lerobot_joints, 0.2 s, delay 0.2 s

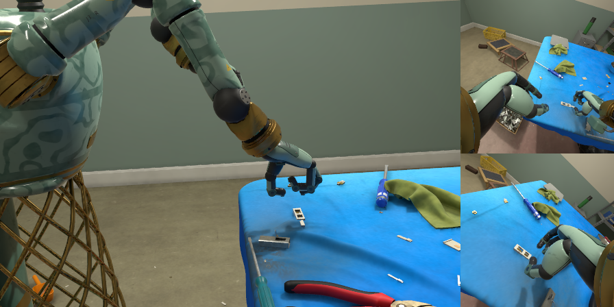R joints 126 -13 -9 102 -48 21 65, 478 -134 45, -1 16 -99, 100 0 -1, 12, tips 14 22 90, 14 57 91, 5 36 62. L joints 136 32 51 135 53 46 -2, 393 21 182, 22 -76 -61, -81 -49 31, 8, tips 13 -25 104, 13 -53 105, 5 -36 62. Torso joints 594. Camera 353 -910 381, 3 95 -31, 100 -5 -5
{"right_j1.pos": 126.3, "right_j2.pos": -12.5, "right_j3.pos": -8.6, "right_j4.pos": 101.8, "right_j5.pos": -48.2, "right_j6.pos": 20.8, "right_j7.pos": 64.9, "right_grip.pos": 15, "right_thumb_x.pos": 14.1, "right_thumb_y.pos": 21.5, "right_thumb_z.pos": 90.3, "right_index_x.pos": 14.3, "right_index_y.pos": 56.6, "right_index_z.pos": 91.0, "right_middle_x.pos": 5.2, "right_middle_y.pos": 36.3, "right_middle_z.pos": 62.3, "left_j1.pos": 136.4, "left_j2.pos": 31.5, "left_j3.pos": 50.8, "left_j4.pos": 135.4, "left_j5.pos": 53.1, "left_j6.pos": 46.2, "left_j7.pos": -1.8, "left_grip.pos": 9, "left_thumb_x.pos": 12.9, "left_thumb_y.pos": -24.7, "left_thumb_z.pos": 104.2, "left_index_x.pos": 12.9, "left_index_y.pos": -53.4, "left_index_z.pos": 105.1, "left_middle_x.pos": 5.0, "left_middle_y.pos": -36.3, "left_middle_z.pos": 61.9, "t1.pos": 593.7}

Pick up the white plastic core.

{"right_j1.pos": 120.2, "right_j2.pos": -14.0, "right_j3.pos": -7.8, "right_j4.pos": 94.4, "right_j5.pos": -45.3, "right_j6.pos": 19.1, "right_j7.pos": 65.0, "right_grip.pos": 15, "right_thumb_x.pos": 14.1, "right_thumb_y.pos": 21.2, "right_thumb_z.pos": 90.5, "right_index_x.pos": 14.1, "right_index_y.pos": 57.0, "right_index_z.pos": 91.1, "right_middle_x.pos": 5.1, "right_middle_y.pos": 36.3, "right_middle_z.pos": 62.9, "left_j1.pos": 119.8, "left_j2.pos": 36.0, "left_j3.pos": 54.0, "left_j4.pos": 138.6, "left_j5.pos": 31.5, "left_j6.pos": 56.2, "left_j7.pos": 20.7, "left_grip.pos": 10, "left_thumb_x.pos": 13.0, "left_thumb_y.pos": -24.1, "left_thumb_z.pos": 104.7, "left_index_x.pos": 13.4, "left_index_y.pos": -54.1, "left_index_z.pos": 104.9, "left_middle_x.pos": 4.9, "left_middle_y.pos": -36.2, "left_middle_z.pos": 61.8, "t1.pos": 593.8}
